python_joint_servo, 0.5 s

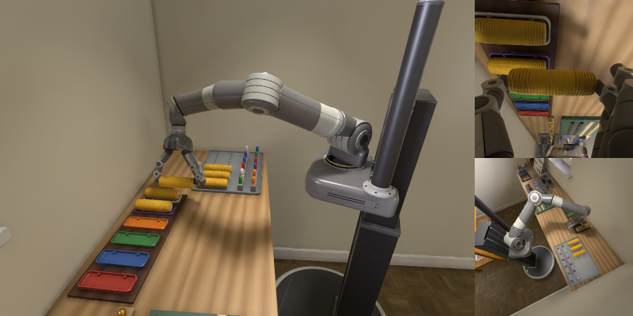R joints -54 62 -66 84 41 102 106, 630 262 140, -12 31 -94, -94 -35 1, 131, tips 0 -81 177, 30 95 176, 0 74 179, -30 105 172. Torso joints 809. Base. Camera 16 959 660, 41 -81 -43, -89 -45 1
arm.servo_j([-0.949, 1.081, -1.149, 1.465, 0.715, 1.789, 1.857])
arm.gripper.move(0.131)
arm.move_thumb(0.000, -0.081, 0.177)
arm.move_index(0.030, 0.095, 0.176)
arm.move_middle(0.000, 0.074, 0.179)
arm.move_ring(-0.030, 0.105, 0.172)
torso.move(0.809)
base.move(0.000, 0.000, 0.000)

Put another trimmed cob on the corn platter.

arm.servo_j([-0.936, 1.223, -1.078, 1.159, 0.863, 1.792, 2.096])
arm.gripper.move(0.116)
arm.move_thumb(0.000, -0.074, 0.179)
arm.move_index(0.030, 0.095, 0.177)
arm.move_middle(0.000, 0.064, 0.181)
arm.move_ring(-0.030, 0.108, 0.170)
